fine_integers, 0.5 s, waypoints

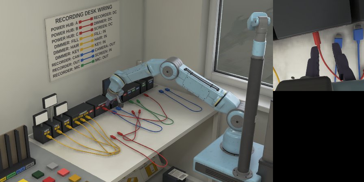R 804 125 79, 45 -1 -89, -3 -100 0, 24. Base. Camera -686 1741 1155, 57 -71 -41, -78 -62 1
80438,12543,7929,30470,-427,7324,2443,0,0,0

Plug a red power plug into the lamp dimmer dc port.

78338,-6676,8376,29967,-2434,7581,2446,-6,25,0
